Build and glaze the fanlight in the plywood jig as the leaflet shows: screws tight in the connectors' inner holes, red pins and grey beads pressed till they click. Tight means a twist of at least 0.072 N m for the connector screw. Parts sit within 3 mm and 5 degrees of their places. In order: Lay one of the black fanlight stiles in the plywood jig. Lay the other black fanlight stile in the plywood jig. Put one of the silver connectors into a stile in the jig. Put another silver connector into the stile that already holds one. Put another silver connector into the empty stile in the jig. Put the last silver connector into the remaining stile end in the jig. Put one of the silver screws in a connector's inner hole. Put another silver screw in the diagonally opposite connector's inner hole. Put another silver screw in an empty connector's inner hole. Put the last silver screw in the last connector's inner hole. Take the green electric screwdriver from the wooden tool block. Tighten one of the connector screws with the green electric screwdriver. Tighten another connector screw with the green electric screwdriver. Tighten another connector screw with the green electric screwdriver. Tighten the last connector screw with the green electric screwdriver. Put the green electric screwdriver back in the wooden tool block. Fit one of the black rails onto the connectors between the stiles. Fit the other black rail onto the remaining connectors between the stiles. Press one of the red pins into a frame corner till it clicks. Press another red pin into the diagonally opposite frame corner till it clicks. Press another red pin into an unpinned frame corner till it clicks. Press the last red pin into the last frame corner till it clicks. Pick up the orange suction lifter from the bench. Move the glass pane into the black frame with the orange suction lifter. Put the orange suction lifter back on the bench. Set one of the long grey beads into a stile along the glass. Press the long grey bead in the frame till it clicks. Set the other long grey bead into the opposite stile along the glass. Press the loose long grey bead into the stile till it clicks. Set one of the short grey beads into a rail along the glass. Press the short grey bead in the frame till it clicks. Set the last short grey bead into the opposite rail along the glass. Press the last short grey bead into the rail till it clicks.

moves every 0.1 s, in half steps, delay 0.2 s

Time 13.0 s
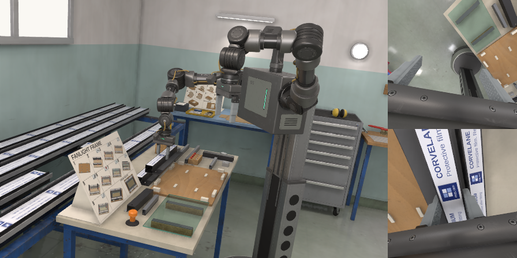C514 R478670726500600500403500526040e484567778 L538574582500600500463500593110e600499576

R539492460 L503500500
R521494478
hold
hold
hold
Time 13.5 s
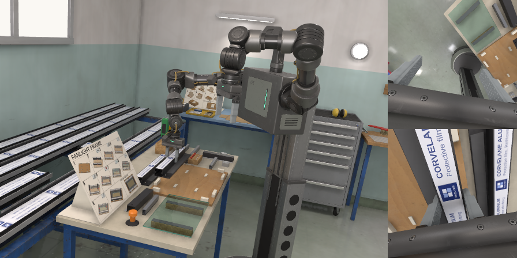C514 R489669716500600500403500525040e483568768 L538574582500600500463500593110e600499576

hold
R501528498
R503558497497500500500
R503562497
R500540500
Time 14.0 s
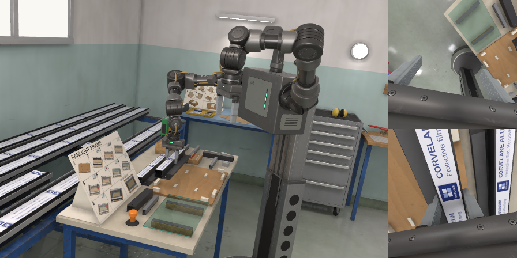C514 R489672715500600499403500525040e483569767 L539574582500600500463500593110e600499576

R500518500
R503504503
hold
R501496498
hold
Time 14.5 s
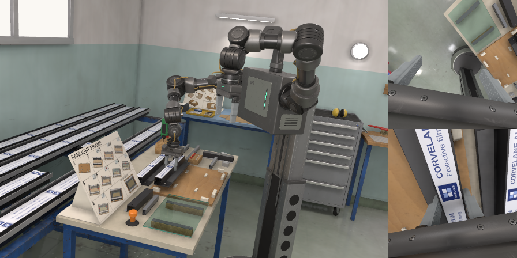C514 R489681715500600498403500525040e484577766 L538574582500600500463500593110e600499576

hold
R502498501
R502502501
R502506501
R500506503
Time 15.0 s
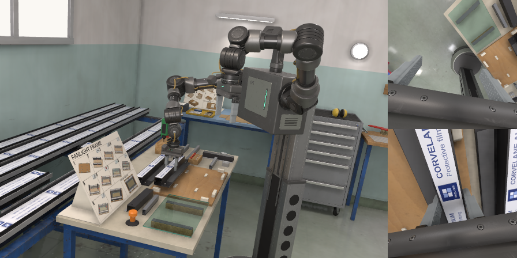C514 R489681715500600498403500525040e484577766 L538574582500600500463500593110e600499576

R500504506
R499504504
R500504503503500500500
R500504500
R500504500503500500500
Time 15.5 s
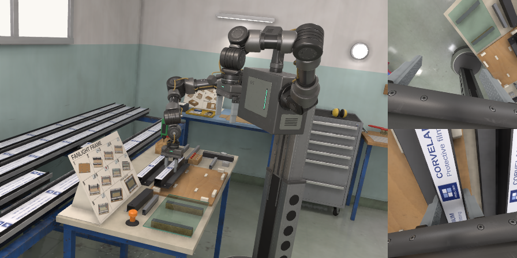C514 R489683716500600498403500525040e485578767 L538574582500600500463500593110e600499576

R499506502
R499506502
R500506500
R500508500
R500508500
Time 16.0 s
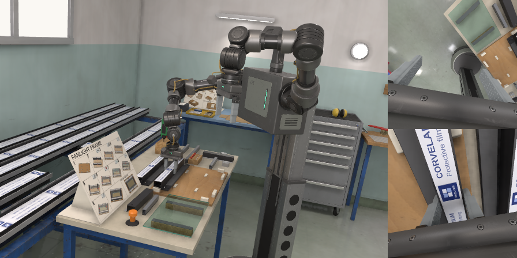C514 R489685716500600500403500525040e485579765 L538574582500600500463500593110e600499576

R502508501
R502506501
R503506500
hold
hold
